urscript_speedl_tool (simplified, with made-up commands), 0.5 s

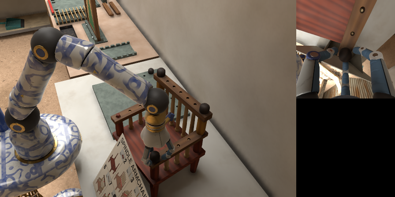R 17 781 555, 0 100 -2, 41 -2 -91, 44, tips 0 -30 147, 26 15 147, -26 15 146. Base. Camera 1064, 0 68 73, 100 1 0

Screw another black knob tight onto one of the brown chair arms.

speedl(in_tool([-0.001, 0.000, 0.002, 0.00, 0.01, -2.08]), a=5)
rq_move(175)
set_thumb([0.000, 0.000, 0.000])
set_index([0.000, 0.000, 0.000])
set_middle([0.000, 0.000, 0.000])
set_base([0.000, 0.000, 0.000])
